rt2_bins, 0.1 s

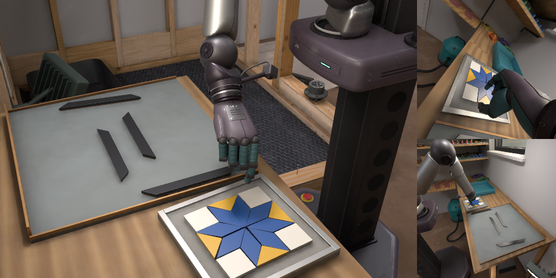R 437 230 82, 7 17 -98, 14 97 18, 21, tips 15 21 124, 16 72 125, 6 43 74, -10 40 66, -21 39 60. Base. Camera 794 858 650, -34 -75 -57, -91 41 0

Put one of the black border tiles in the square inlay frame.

0 136 116 126 125 131 134 198 128 128 128 128 128 128 128 128 128 128 128 128 128 128 128 128 128 128
